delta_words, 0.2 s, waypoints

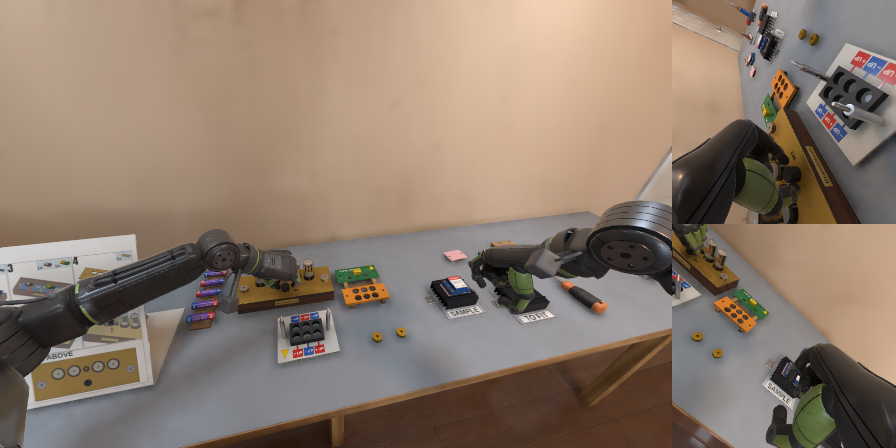R 289 350 316, 1 100 -1, -31 1 95, 17, tips 17 24 106, 17 70 108, 6 44 74, -10 41 66, -22 39 60. L -133 465 459, -6 91 42, -98 2 -18, 14, tips 15 -27 124, 15 -67 126, 6 -43 71, -10 -41 63, -22 -40 57. Base. Camera 1327, 0 52 86, 100 0 0

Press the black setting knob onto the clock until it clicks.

R right 0 open 1t500499500i500500500m500500499r500500500l500500500 L up 13 close 5t500495500i500507499m500500504r500501503l500501503 B500500500
